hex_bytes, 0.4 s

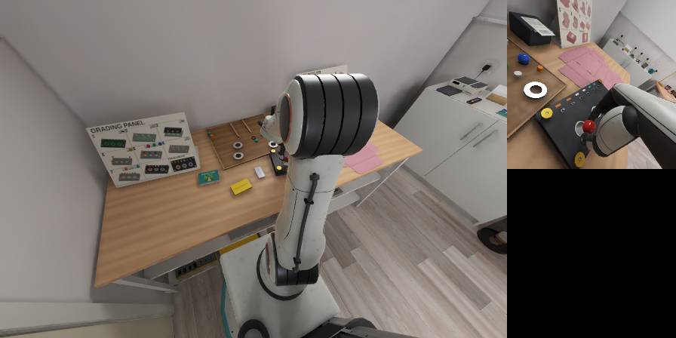R 179 652 596, 0 100 0, 87 0 50, 15, tips 22 41 177, 21 93 178, 9 63 91, -14 59 81, -31 58 74. Base. Camera 732, 0 78 63, 100 0 0

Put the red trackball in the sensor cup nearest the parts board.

7FD8028238078097DDFFE800800800800800800800800800800800800800800800800800800
